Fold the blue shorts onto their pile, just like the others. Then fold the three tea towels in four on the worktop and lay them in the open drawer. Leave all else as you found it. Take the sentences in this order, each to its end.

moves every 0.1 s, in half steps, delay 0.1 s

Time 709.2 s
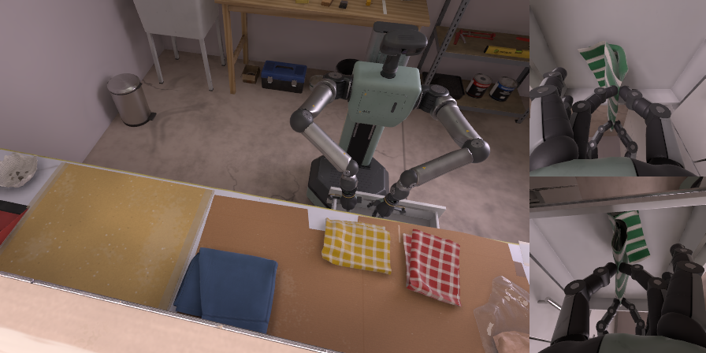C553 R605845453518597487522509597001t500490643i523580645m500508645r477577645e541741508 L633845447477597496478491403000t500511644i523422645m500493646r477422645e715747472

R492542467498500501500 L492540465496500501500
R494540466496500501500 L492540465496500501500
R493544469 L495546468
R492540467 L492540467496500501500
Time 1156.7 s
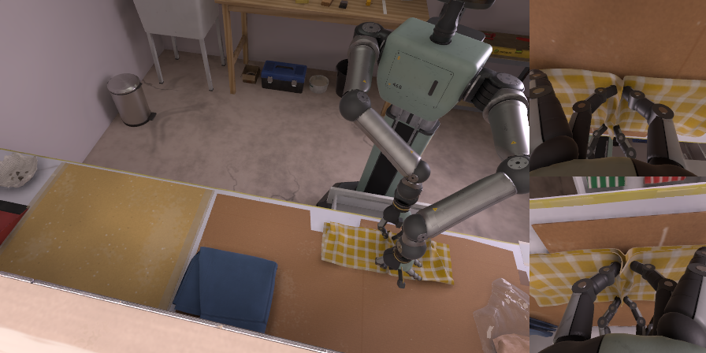C553 R617776391493597477598502479011t500497645i523603629m500525647r477602629e575676456 L611776361505599514402502520000t500513644i523405636m500495647r477402633e666666379

Rm500494500 Li500504503r500506505
Rm500494500 Lm500535476r500507505
Rt500503499m500495498 Li500503502
Rt500512494i500498502m500481493r500497503
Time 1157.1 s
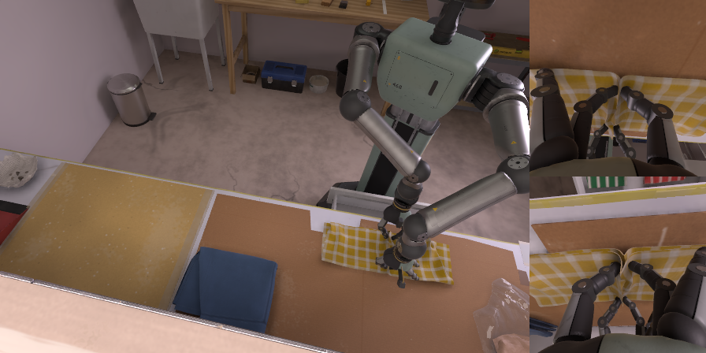C553 R617776391493597477598502479009t500497645i523603629m500523648r477602629e575676456 L611776361505599514402502520000t500513644i523409639m500495647r477409639e666666379

R497502503500500500500t500520489i500495504m500469486r500495505 L501502502r500503502
R499500504t500522486i500492506m500465482r500494505 L501500502i500501500r500503502
Ri500493505r500494505 Li500501501
Ri500494505r500494505 Li500503501
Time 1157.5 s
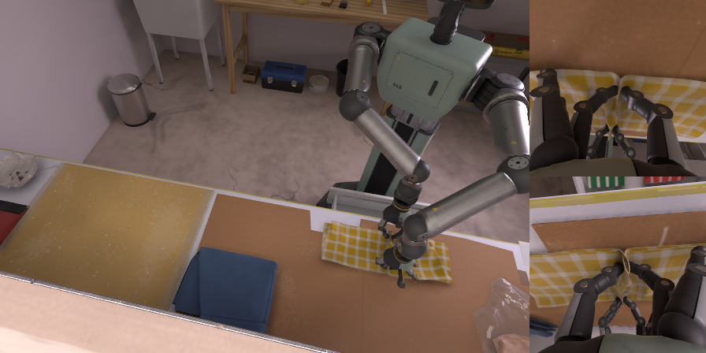C553 R617776391493597477598502479001t500501643i523596634m500519645r477597634e575676456 L611776361505599514402502521000t500512644i523412640m500495647r477413641e666666379

Ri500493504r500493505 Li500504502
Ri500493504r500493505 Li500503501
Ri500493504 Li500504502
Ri500493504r500496503 Li500505502
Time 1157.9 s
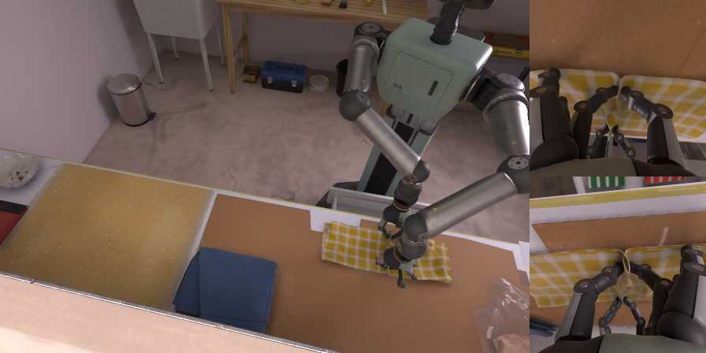C553 R617776391493597477598502479001t500501643i523588640m500519645r477590639e575676456 L611776361505599514402502521000t500512644i523416642m500495647r477414642e666666379

Ri500493504 Li500505502
Ri500493504r500499500 Li500504502
Ri500493503r500501499 Li500503501
Ri500494503
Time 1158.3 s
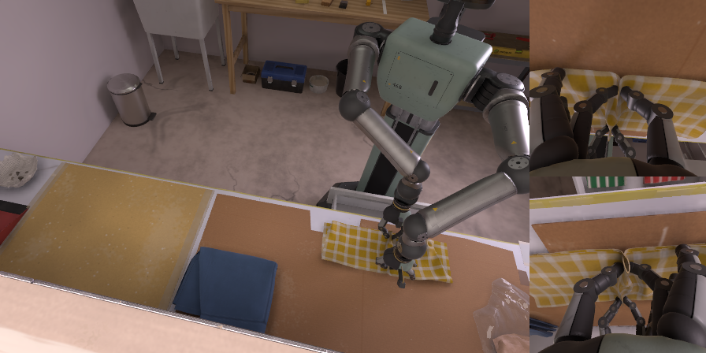C553 R617776391493597477598502479001t500501643i523585642m500519645r477587641e575676456 L611776361505599514402502521000t500512644i523421644m500495647r477414642e666666379

Ri500494503
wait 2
R499498504 L501498502
R499494504 L501494502
R499492504500500500500 L501492502
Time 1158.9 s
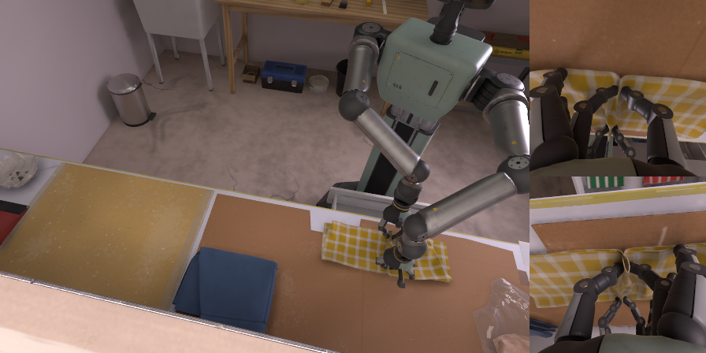C553 R617775391494597477598501479001t500501643i523582643m500519645r477585643e574676456 L611776361505599514402502521000t500512644i523423645m500495647r477414642e666666379

R499490504 L501490502
R499488504 L499486504499500502500
R501484504 L499484504
R501482502 L501482502
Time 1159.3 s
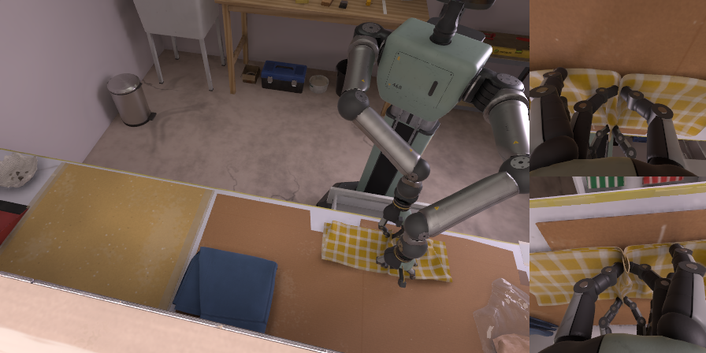C553 R617773391494597477598501479001t500501643i523578645m500519645r477585643e574674456 L611774361504599513402501521000t500512643i523423645m500495647r477414642e668664378

R499482502499500498500i500499500 L501482502
R499482502 L499480502
R499482504 L499480504501500502500
R499480504 L499480504
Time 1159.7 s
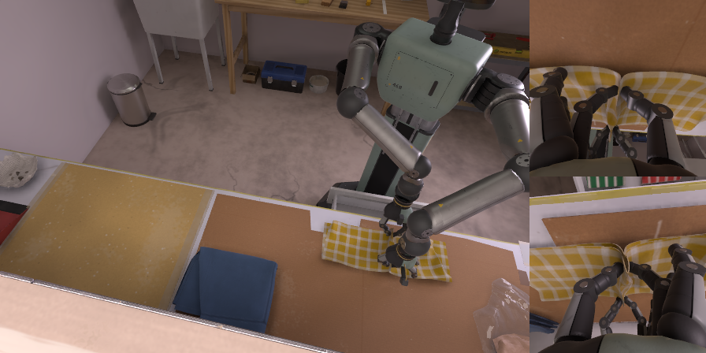C553 R617770391494597477598500479001t500501643i523577645m500519645r477585643e572673456 L611770361504599513402501521000t500512643i523423645m500495647r477414642e668663378

R501482502 L501482502
R501488502 L501488502
hold
hold
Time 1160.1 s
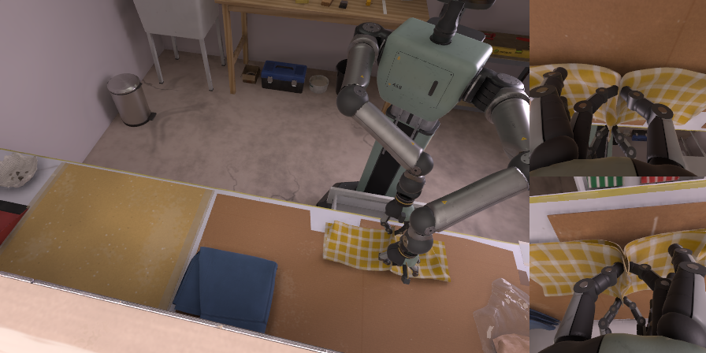C553 R617767391494597477598500479001t500501643i523577645m500519645r477585643e572671456 L611767361503599513402500521000t500512643i523423645m500495647r477414642e670661378

hold
R499494504 L501492504
R499488504 L501486504
R501480504 L501480502
R501474504 L501476502
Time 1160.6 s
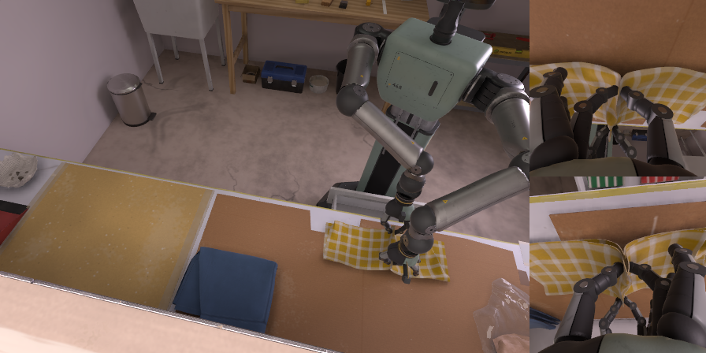C553 R617766391494597477598500479001t500501643i523577645m500519645r477585643e572670456 L611766361503599514402500521000t500512643i523423645m500495647r477414642e670660378

R499470502 L499468502
R499464502 L499462502
R501460504 L501460504
R501458504 L501458504
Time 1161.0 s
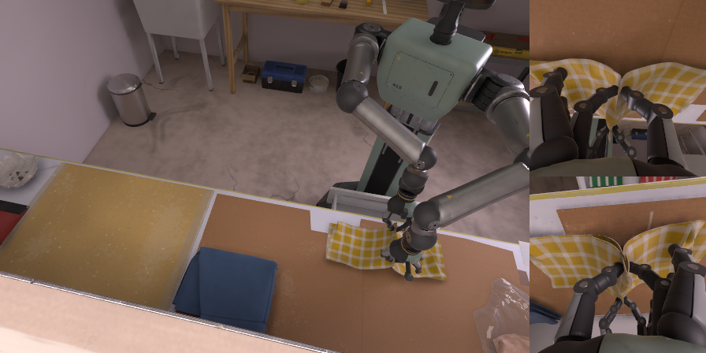C553 R617758391495597476598500479001t500501643i523577645m500519645r477585643e571666457 L611759361503599513402500521000t500512643i523423645m500495647r477414642e672655378

R501458504 L499458502
R499458504 L499458502
R499456502 L499456502
R499458502e502474501 L501456502
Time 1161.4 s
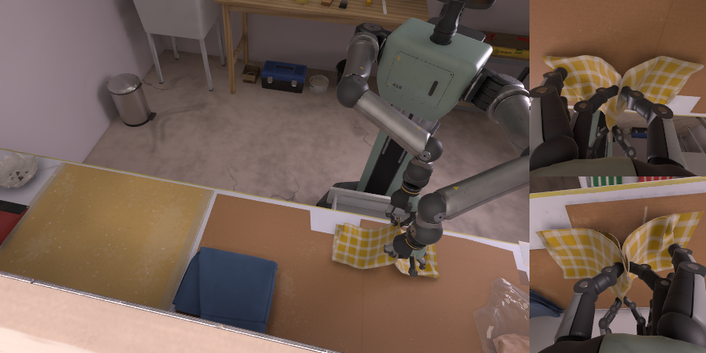C553 R617749391495597476598500479001t500501643i523577645m500519645r477585643e570661457 L611750361503599513402500521000t500512643i523423645m500495647r477414642e673651379

R501458502e502460506 L501458504
R501458504e504452507 L501456504
R501458504e507450508 L501458502
R499456504e509452508 L499456502e495470510
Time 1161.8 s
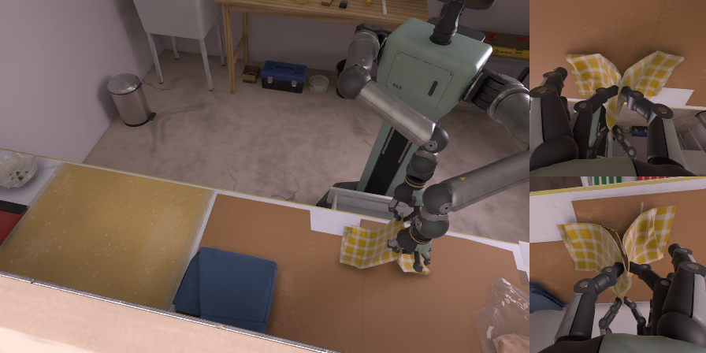C553 R617742391495597476598500479001t500501643i523577645m500519645r477585643e571654458 L611742361503599513402500521000t500512643i523423645m500495647r477414642e674647380

R499458504e504464507 L499458504e489464514
R499458502e502472508 L499456504e491470511
R499458504e507468508 L499458502e492478509
R499458502e509460510 L501458502e492480509
